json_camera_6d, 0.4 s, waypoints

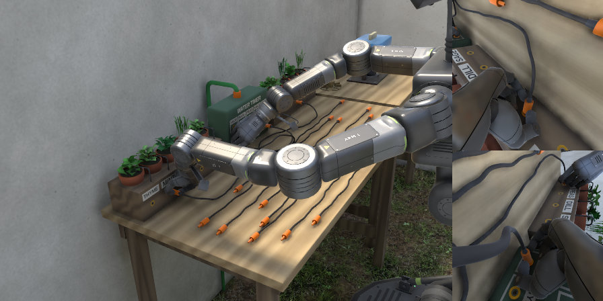R 39 -11 1577, -51 52 69, -49 49 -72, 10, tips 20 29 107, 18 64 108, 7 45 63, -11 43 56, -22 42 51. L -153 123 1324, -66 59 47, -60 -4 -80, 8, tips 20 -30 107, 18 -63 107, 7 -44 64, -11 -42 57, -22 -42 51. Base. Camera 1524, -6 -89 -44
{"right": {"position": [0.039, -0.011, 1.577], "rotation": [0.712, 0.702, -0.003, -0.486, 0.489, -0.724], "gripper": 0.010, "thumb": [0.020, 0.029, 0.107], "index": [0.018, 0.064, 0.108], "middle": [0.007, 0.045, 0.063], "ring": [-0.011, 0.043, 0.056], "little": [-0.022, 0.042, 0.051]}, "left": {"position": [-0.153, 0.123, 1.324], "rotation": [0.452, 0.805, -0.384, -0.604, -0.040, -0.796], "gripper": 0.008, "thumb": [0.020, -0.030, 0.107], "index": [0.018, -0.063, 0.107], "middle": [0.007, -0.044, 0.064], "ring": [-0.011, -0.042, 0.057], "little": [-0.022, -0.042, 0.051]}, "base": [0.000, 0.000, 0.000]}

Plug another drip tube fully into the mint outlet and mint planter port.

{"right": {"position": [0.045, -0.007, 1.575], "rotation": [0.713, 0.701, -0.016, -0.500, 0.491, -0.713], "gripper": 0.010, "thumb": [0.020, 0.029, 0.107], "index": [0.018, 0.064, 0.108], "middle": [0.007, 0.044, 0.063], "ring": [-0.011, 0.043, 0.056], "little": [-0.021, 0.042, 0.051]}, "left": {"position": [-0.147, 0.126, 1.321], "rotation": [0.459, 0.806, -0.374, -0.599, -0.030, -0.800], "gripper": 0.009, "thumb": [0.018, -0.030, 0.106], "index": [0.017, -0.064, 0.107], "middle": [0.007, -0.044, 0.073], "ring": [-0.010, -0.040, 0.063], "little": [-0.021, -0.039, 0.058]}, "base": [0.000, 0.000, 0.000]}
